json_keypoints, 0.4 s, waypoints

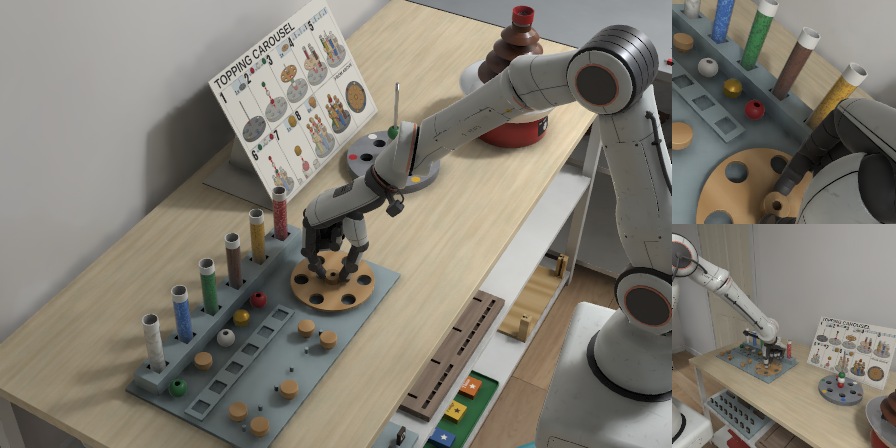R 619 -26 42, -4 15 -99, 98 21 -1, 9, tips 22 44 176, 22 87 177, 10 62 93, -14 58 83, -31 58 75. Base. Camera 114 1178 1290, 29 -70 -66, -92 -39 0
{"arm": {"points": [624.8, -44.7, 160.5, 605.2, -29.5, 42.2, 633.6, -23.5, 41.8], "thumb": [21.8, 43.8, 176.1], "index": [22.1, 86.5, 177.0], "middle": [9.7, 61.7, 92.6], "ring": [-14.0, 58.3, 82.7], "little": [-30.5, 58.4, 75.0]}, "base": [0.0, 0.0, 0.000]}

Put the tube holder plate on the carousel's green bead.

{"arm": {"points": [630.8, -78.5, 211.2, 616.6, -62.0, 92.8, 636.2, -57.8, 92.7], "thumb": [23.1, 65.9, 169.6], "index": [25.5, 66.4, 170.2], "middle": [8.7, 64.0, 88.9], "ring": [-14.3, 60.7, 79.1], "little": [-30.3, 59.1, 73.1]}, "base": [-0.1, -0.2, 0.000]}
